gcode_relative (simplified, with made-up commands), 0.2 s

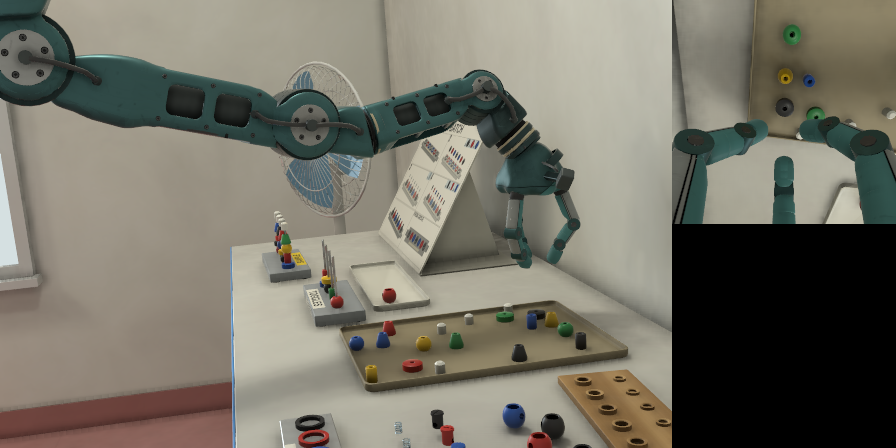R 730 18 881, 0 0 -100, -88 47 0, 33, tips 0 -25 152, 21 12 152, -22 12 152. Base. Camera 182 -1030 1163, 23 96 -18, 96 -25 -9

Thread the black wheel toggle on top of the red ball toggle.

G91 G1 X0.0 Y0.0 Z-17.4 A0.0 B0.0 C0.0 S33.2
